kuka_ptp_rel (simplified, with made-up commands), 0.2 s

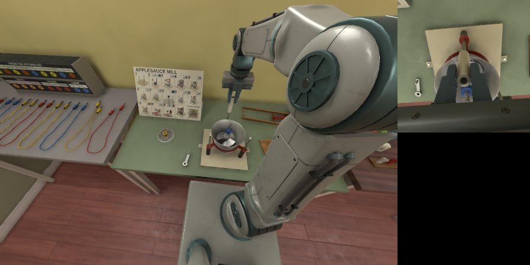R joints -18 5 -10 105 1 69 7, 470 67 262, 0 0 -100, 2 -100 0, 17. Torso joints 449. Base. Camera -4 159 651, 58 7 -81, 12 -99 0

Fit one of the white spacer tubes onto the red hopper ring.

PTP_REL {A1 0.03, A2 0.32, A3 0.03, A4 0.69, A5 0.06, A6 -0.99, A7 -0.03}
GRIP(7.8)
